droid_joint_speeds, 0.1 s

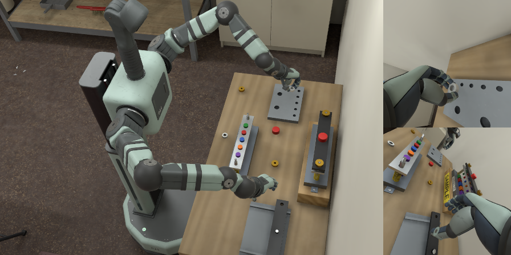R joints 126 46 41 87 28 -35 -94, 557 -245 156, -1 0 -100, 50 87 0, 58, tips 13 4 105, 17 74 105, 3 75 106, -10 75 102. L joints 124 21 33 90 60 4 21, 584 295 111, 1 0 -100, -66 -75 -1, 17, tips 13 -24 104, 20 -54 105, 5 -52 105, -8 -34 49. Torso joints 748. Base. Camera 685 -955 1461, -27 56 -78, 95 28 -13

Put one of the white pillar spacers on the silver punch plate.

[0.00, 0.00, 0.00, -0.01, 0.00, 0.00, 0.00, 0.27, 0.000, 0.000, 0.000, 0.000, 0.000, 0.000, 0.000, 0.000, 0.000, 0.000, 0.000, 0.000, 0.37, -0.12, 0.28, 0.78, 0.25, -0.01, 0.45, 0.98, 0.000, 0.000, 0.000, 0.000, 0.000, 0.000, 0.000, 0.000, 0.000, 0.000, 0.000, 0.000, 0.000, 0.000, 0.000, 0.00]
